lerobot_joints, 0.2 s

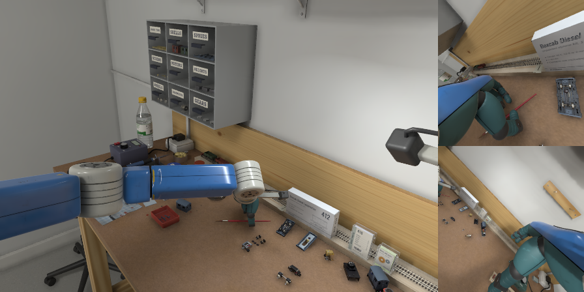R joints 73 77 -36 111 -102 92 -132, 558 -251 319, 0 0 -100, 100 0 0, 96, tips 15 -12 123, 21 106 124, 4 106 125. L joints 68 30 -60 50 36 -76 87, 777 216 5, 7 -6 -100, -66 -75 0, 10, tips 17 -29 106, 18 -64 108, 6 -44 74. Torso joints 624. Base. Camera 202 -239 557, 64 65 -41, 72 -69 2
{"right_j1.pos": 72.8, "right_j2.pos": 76.7, "right_j3.pos": -36.0, "right_j4.pos": 110.6, "right_j5.pos": -101.6, "right_j6.pos": 92.5, "right_j7.pos": -131.8, "right_grip.pos": 100, "right_thumb_x.pos": 15.0, "right_thumb_y.pos": -12.0, "right_thumb_z.pos": 123.1, "right_index_x.pos": 21.2, "right_index_y.pos": 105.6, "right_index_z.pos": 124.3, "right_middle_x.pos": 4.0, "right_middle_y.pos": 106.3, "right_middle_z.pos": 125.3, "left_j1.pos": 68.5, "left_j2.pos": 30.2, "left_j3.pos": -59.7, "left_j4.pos": 50.3, "left_j5.pos": 36.0, "left_j6.pos": -75.8, "left_j7.pos": 87.2, "left_grip.pos": 10, "left_thumb_x.pos": 17.4, "left_thumb_y.pos": -29.0, "left_thumb_z.pos": 106.2, "left_index_x.pos": 17.9, "left_index_y.pos": -64.4, "left_index_z.pos": 107.8, "left_middle_x.pos": 6.0, "left_middle_y.pos": -43.5, "left_middle_z.pos": 74.1, "t1.pos": 623.8, "forward.pos": 0.0, "left.pos": 0.0, "turn_left.pos": 0.0}

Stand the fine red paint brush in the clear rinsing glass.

{"right_j1.pos": 72.8, "right_j2.pos": 76.7, "right_j3.pos": -36.0, "right_j4.pos": 110.6, "right_j5.pos": -101.6, "right_j6.pos": 92.5, "right_j7.pos": -131.8, "right_grip.pos": 100, "right_thumb_x.pos": 15.0, "right_thumb_y.pos": -12.0, "right_thumb_z.pos": 123.1, "right_index_x.pos": 21.2, "right_index_y.pos": 105.6, "right_index_z.pos": 124.3, "right_middle_x.pos": 4.0, "right_middle_y.pos": 106.3, "right_middle_z.pos": 125.3, "left_j1.pos": 67.8, "left_j2.pos": 29.5, "left_j3.pos": -59.9, "left_j4.pos": 49.5, "left_j5.pos": 35.5, "left_j6.pos": -74.8, "left_j7.pos": 87.5, "left_grip.pos": 11, "left_thumb_x.pos": 17.4, "left_thumb_y.pos": -28.8, "left_thumb_z.pos": 106.3, "left_index_x.pos": 17.2, "left_index_y.pos": -65.0, "left_index_z.pos": 107.2, "left_middle_x.pos": 6.0, "left_middle_y.pos": -43.6, "left_middle_z.pos": 74.2, "t1.pos": 623.9, "forward.pos": 0.0, "left.pos": 0.1, "turn_left.pos": 0.0}
